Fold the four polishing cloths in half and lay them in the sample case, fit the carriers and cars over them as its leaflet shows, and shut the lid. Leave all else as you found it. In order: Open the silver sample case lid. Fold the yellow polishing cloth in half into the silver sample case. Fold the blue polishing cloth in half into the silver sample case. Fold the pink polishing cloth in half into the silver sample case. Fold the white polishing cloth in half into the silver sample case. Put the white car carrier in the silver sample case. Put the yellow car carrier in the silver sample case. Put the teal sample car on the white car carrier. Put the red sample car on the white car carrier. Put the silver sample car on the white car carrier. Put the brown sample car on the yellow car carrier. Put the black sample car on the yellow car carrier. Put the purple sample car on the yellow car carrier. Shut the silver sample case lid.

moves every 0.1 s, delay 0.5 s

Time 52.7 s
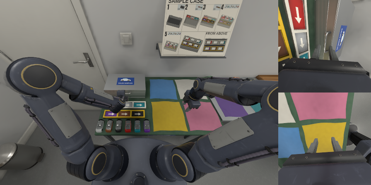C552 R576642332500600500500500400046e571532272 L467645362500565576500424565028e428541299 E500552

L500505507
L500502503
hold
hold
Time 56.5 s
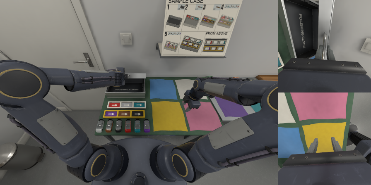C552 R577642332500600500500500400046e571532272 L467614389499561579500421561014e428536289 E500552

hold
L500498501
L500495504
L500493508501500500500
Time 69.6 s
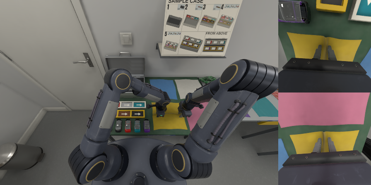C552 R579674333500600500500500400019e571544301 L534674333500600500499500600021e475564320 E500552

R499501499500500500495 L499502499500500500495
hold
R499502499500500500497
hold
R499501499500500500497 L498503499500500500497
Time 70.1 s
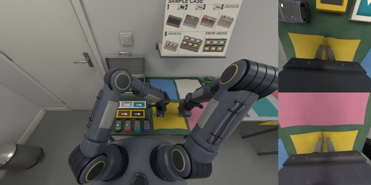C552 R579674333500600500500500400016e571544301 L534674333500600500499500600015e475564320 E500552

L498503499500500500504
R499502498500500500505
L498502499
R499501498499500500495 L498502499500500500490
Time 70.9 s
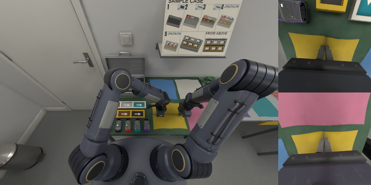C552 R579674333500600501500501400002e571544301 L534674333501600500499500600006e475564320 E500552

R500501498
hold
L499502498
R499502498
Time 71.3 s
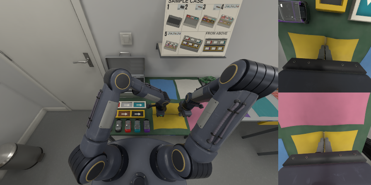C552 R579674333500600500500500400003e571544301 L534674333501600500499500600002e475564320 E500552

hold
hold
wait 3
R499498498 L499500499
R499495498 L499496499
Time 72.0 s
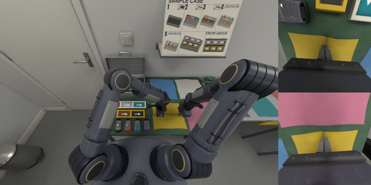C552 R579674333500600500500500400002e571544301 L534674333501600500499500600002e475564320 E500552

R500489499 L499490498
R500483499 L499484498
R499478500 L499478499
R499474500 L499474499
R499472500 L499471500500500501500
R499471499 L499471499
R499470499 L499470499
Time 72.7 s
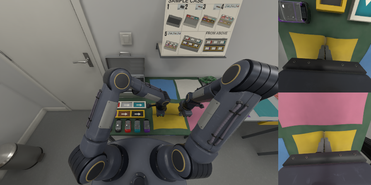C552 R579670332500600500500500400002e571541296 L534671333501600500499500600002e473562319 E500552

R499470499 L499470499
R499470500 L499470500
R499470500 L499470499
R499471499 L500470499
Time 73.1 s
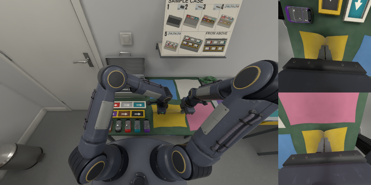C552 R579659333500600500500500400002e571536286 L534660333500600500499500600002e470556316 E500552

R499470500 L500470499
R499472499 L499472499
R500475499 L499475499
R500479499 L499480499
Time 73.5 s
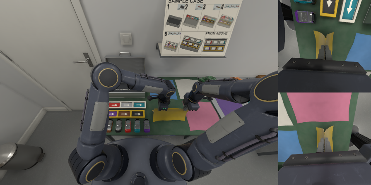C552 R579646333500600500500500400002e572533275 L533646333500600500499500600002e466552313 E500552

R499483500 L499483500
R498489499 L499489500
R499493499 L499494500
L499497499
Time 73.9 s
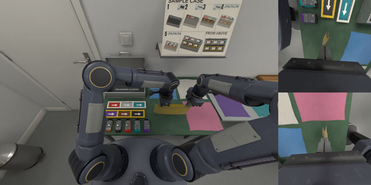C552 R579634333500600500500500400002e573532267 L534634333500600500499500600002e463548309 E500552

L499498499500501500500
hold
L499500499500500500500
hold
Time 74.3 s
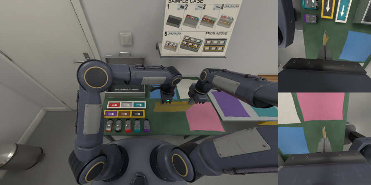C552 R579628333500600500500500400002e574532264 L534628333500600500499500600002e463547308 E500552

hold
hold
hold
L498500499
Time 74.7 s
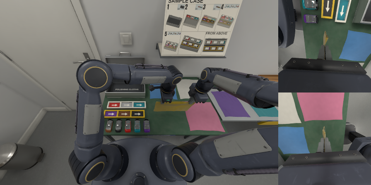C552 R579627333500600500500500400002e574532264 L534627333500600500500500600002e463547308 E500552

hold
hold
L499499499
hold
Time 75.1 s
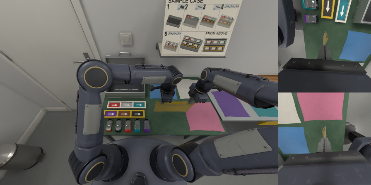C552 R579627333500600500500500400002e574532264 L534627333500600500500500600002e463547308 E500552

hold
hold
hold
hold
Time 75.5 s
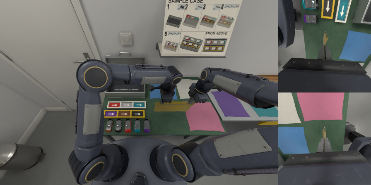C552 R579627333500600500500500400002e574532264 L534628333500600500500500600002e463547308 E500552

hold
hold
hold
hold
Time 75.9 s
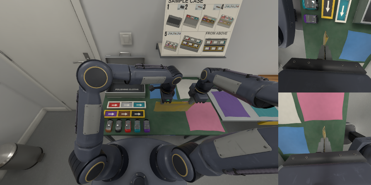C552 R579627333500600500500500400002e574532264 L534628333500600500500500600002e463547308 E500552

hold
R496498501 L496499500
R491497503 L491498502501500500500
R486497504501500500500 L485496505
R481496506 L481495507501500500500
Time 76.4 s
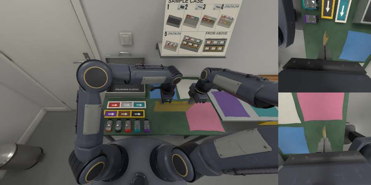C552 R579627333500600500500500400002e574532264 L534628333500600500500500600002e463547308 E500552

R474494510502500500500 L475494509502500500500
R470493513502500500500 L470494512503500500500
R467493513503500500500 L467493513503500500500
R466494514503500500500 L466493514503500500500
R466494515503500500500 L466493515
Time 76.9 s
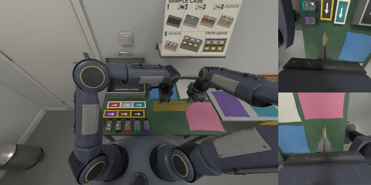C552 R575626335500600501500501400002e573532265 L529627335500600500500500600002e458545307 E500552

R466495516503500500500 L466495515502500501500
R466496517503500500500 L465496516503500501500
R467497516503500500500e484499516 L467497516503500500500
R465498516503500500500 L465497517504499500500
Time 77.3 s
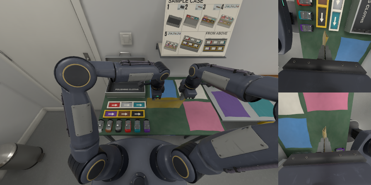C552 R561624340500600504500504400002e571532269 L516624340500600504500496600002e448542304 E500552

R464498517504500501500 L463498517504500500500
R463498517504500501500 L462498517504500500500
R463499516504500500500 L462499516503500500500e479500493
R461499516504500500500 L461498516504500500500
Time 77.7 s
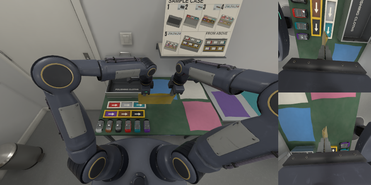C552 R547622348500600508500508400002e565532276 L502622348500600508500492600002e439540301 E500552

R460498517504500500500 L461498517504500500500
R463498517504500500500 L462499517504500501500
R463499519504499500500 L462499518504500501500
R465499519504499500500 L465499519504500500500
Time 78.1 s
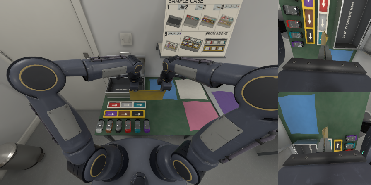C552 R531622356500599513500513401002e558532283 L486622355500599513500487599002e430539297 E500552

R467499519504500500500 L467498520504500500500
R471499520504500501500 L471498521504500500500
R474499522504500501500 L474498521504500500500
R479499523504500500500e478511514 L479499522504500501500
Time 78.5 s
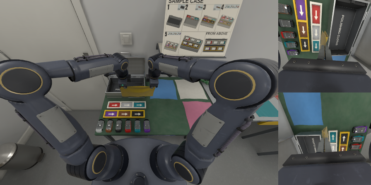C552 R514622364500598518500518402002e548534291 L469622363500598519500481598002e423539293 E500552

R483499524504500500500 L482499525504499501500
R488499527505500500500 L487499528504499500500
R491500532506500500500 L490500532505500500500
R493502537506500500500 L492502536506500500500
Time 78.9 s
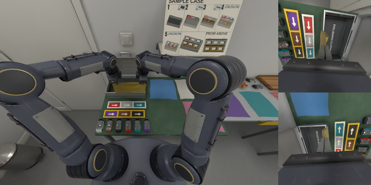C552 R500621373500597523500523403002e538538297 L455621373500597524500476597002e419541293 E500552

R494503539506500500500 L494503538507500500500
R496505538507500500500 L496504538507500500500
R498507536507500501500 L498506536506500500500
R500514533505500501500 L500513533505500501500
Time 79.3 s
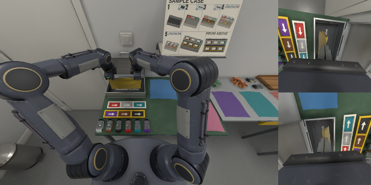C552 R493621385500596529500529404002e531544304 L448621385500596529499471596002e419544299 E500552

R501521529504500500500 L501521529504500501500
R501526522 L501525522503500500500
R501526514502500500500 L500525514503500500500
R501522506 L500522506
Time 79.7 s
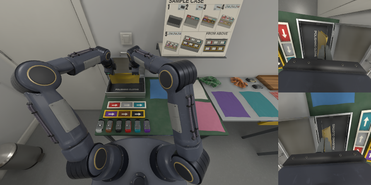C552 R490623402500593537500537407002e526553313 L445623401500593537499463593002e420551308 E500552

R501518502 L501518502
R501513501 L501513500
R501508500 L500507500
L500503499
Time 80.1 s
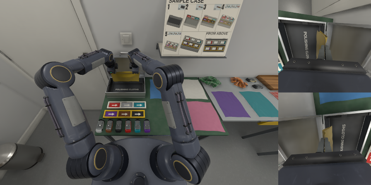C552 R490633413500591541500541409002e523562320 L445633413500591542500458591002e422558317 E500552

hold
hold
hold
hold
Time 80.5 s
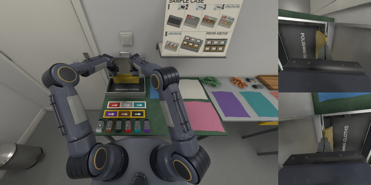C552 R490641415500591542500542409002e523565322 L445640414500590543500457590002e422560319 E500552

L501499499
R502499498 L502498499500500500500
hold
hold
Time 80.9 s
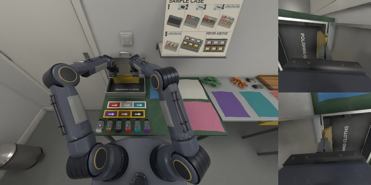C552 R490641415500591542500542409002e523565322 L445641415500590543500457590002e422561319 E500552

hold
R501499499
hold
hold
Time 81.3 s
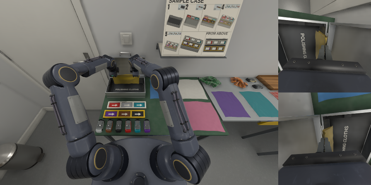C552 R490641415500591542500542409002e523565322 L445641415500590543500457590002e422561319 E500552

hold
hold
hold
hold
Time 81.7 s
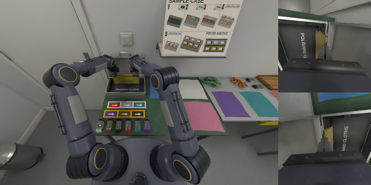C552 R490641415500591542500542409002e523565322 L445641415500591543500457591002e422561319 E500552

hold
hold
R501501498 L501501498500500500500
R502504498 L501504498
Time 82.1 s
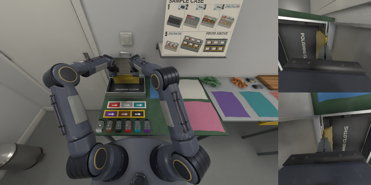C552 R490641415500591542500542409002e523565322 L445641415500591543500457591002e422561319 E500552

R502507496501500500500 L501508496
R502510493 L501510493
R501511490 L500511490500500500500
R501510488 L500510488
R501510487 L500510487499500500500
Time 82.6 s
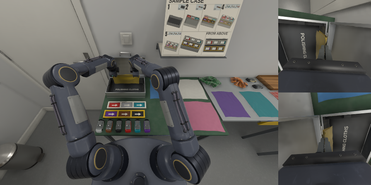C552 R490642414500591542500542409002e523565322 L445641414500591542500458591002e422561319 E500552

R501511486499500500500 L500510486
R501511486498500500500 L500510487499500500500
R501511486498500500500 L501510487498500500500
R501510487 L501511487
